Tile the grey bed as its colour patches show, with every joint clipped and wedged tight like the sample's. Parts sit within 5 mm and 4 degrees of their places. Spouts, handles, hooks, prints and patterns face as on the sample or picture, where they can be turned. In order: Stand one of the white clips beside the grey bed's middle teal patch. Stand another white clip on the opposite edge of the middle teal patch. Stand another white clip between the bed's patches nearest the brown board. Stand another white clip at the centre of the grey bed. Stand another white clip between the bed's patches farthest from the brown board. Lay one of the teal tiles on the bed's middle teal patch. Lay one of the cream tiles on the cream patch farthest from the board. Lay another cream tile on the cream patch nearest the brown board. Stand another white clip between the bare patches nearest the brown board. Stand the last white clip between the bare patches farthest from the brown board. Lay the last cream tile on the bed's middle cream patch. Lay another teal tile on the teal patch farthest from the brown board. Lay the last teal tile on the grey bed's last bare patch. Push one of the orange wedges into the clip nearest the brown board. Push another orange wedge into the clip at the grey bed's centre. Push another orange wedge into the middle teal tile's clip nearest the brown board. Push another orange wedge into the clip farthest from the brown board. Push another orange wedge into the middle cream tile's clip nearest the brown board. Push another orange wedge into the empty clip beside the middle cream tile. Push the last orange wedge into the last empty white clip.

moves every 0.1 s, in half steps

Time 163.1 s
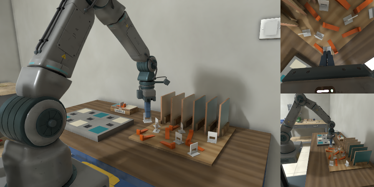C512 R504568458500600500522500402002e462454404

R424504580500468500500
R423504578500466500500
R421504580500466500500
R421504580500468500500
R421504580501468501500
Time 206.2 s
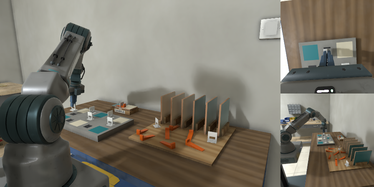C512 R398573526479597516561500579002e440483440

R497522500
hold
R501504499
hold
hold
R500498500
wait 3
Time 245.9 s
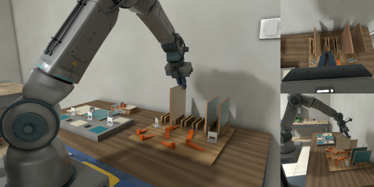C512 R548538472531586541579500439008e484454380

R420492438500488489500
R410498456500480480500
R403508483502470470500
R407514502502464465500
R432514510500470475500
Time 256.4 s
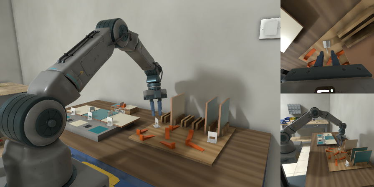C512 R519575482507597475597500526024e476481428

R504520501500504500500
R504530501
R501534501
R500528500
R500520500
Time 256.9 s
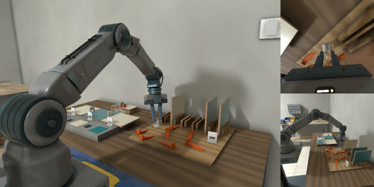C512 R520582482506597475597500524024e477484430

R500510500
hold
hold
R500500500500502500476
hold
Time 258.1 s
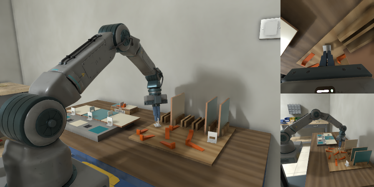C512 R520581482506597475597500523002e477484429

R480450477
R454448464500506500500
R428454458500512500500
R411464466500520500500
R401476479499526501500
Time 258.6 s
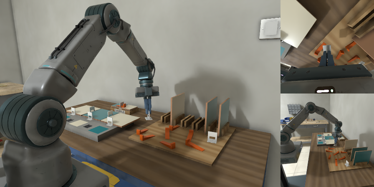C512 R506569474504597475599499515002e468469421

R395486493499532501500
R394490500499534501500
R394492503500534503500
R394492503501534501500
R394492503500534500500
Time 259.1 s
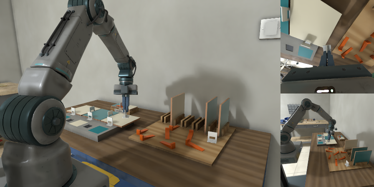C512 R481567473497597475599500488002e456462418

R392492504499534501500
R394492506499534501500
R395494504500534500500
R397496503500534500500
R401502504501532501500
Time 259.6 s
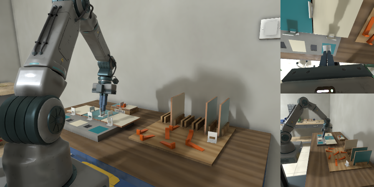C512 R450565474489597477589500455002e445458417

R414518503500528503500
R429534502499524501500
R455542502500516500500
R475542503
R492532500501502501500
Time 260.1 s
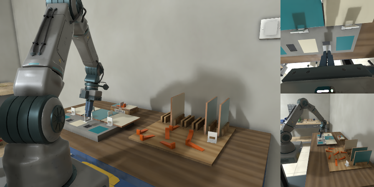C512 R433573475484597479580500440002e439460420

R497522500500502500500
hold
hold
R501500499
hold
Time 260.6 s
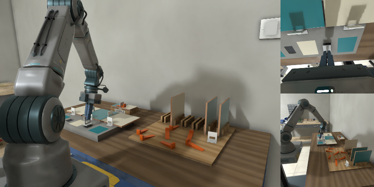C512 R433576475484597479580500439002e439461421

hold
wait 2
R501506501
R503512500
R503514500
R500512500
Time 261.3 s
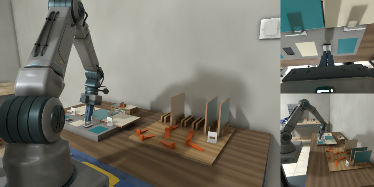C512 R434578475484596479580500439002e440462422

R500510500
R501508499
hold
hold
hold
R500500500
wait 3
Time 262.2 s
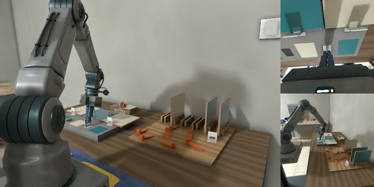C512 R433579475484597479580500439002e440463423

R500500500500500500516
hold
hold
hold
R500496500
R501486499
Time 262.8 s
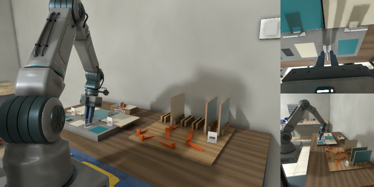C512 R433579475484597479580500439018e440463423

R503472497
R509450497
R526440495503500500534
R558450485506498497500
R587470474509496494500
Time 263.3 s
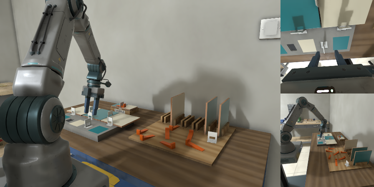C512 R440568473485597481580501440052e441457415

R599490473509496494500
R604500472509496494500
R608506473510496493500
R609506472510496493500
R606504472510496493500
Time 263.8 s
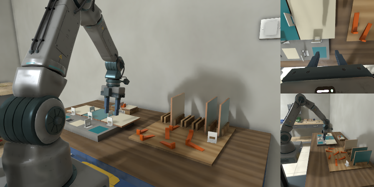C512 R467567466491599490582502443052e450453408

R606504472509496494500
R606506472509496494500
R606508472510496493500
R606506472510496493500
R606506472510498493500
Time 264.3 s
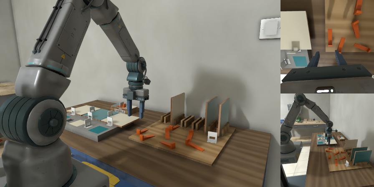C512 R495569459496600498584502446052e460453404

R606506472510498493500
R606506472510496493500
R606504472510496493500
R606506472510496493500
R606504472510496493500
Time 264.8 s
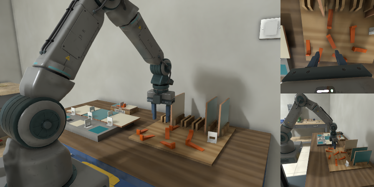C512 R524570451502600508586502449052e473456400

R606506472509496494500
R606504472510496493500
R605506473510496493500
R605504473510498493500
R602506473510498493500
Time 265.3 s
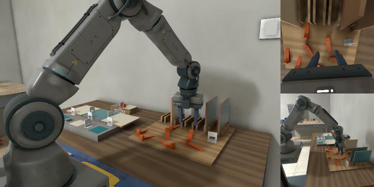C512 R552572444507598516588502452052e488463395

R595508474509496494500
R581510477507496493500
R565514484506498494500
R545516489
R527516493503500497500
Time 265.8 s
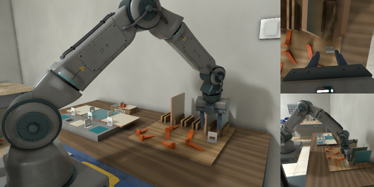C512 R572575438511597522589501454052e500471391

R511514497
hold
hold
hold
hold
hold
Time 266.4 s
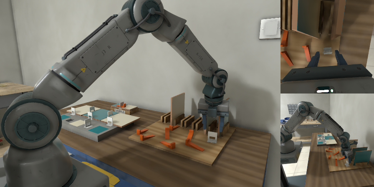C512 R573576438512597523589500454052e501472391

R500508500
R500516500501500501500
R500526503
R501528501
R500524500
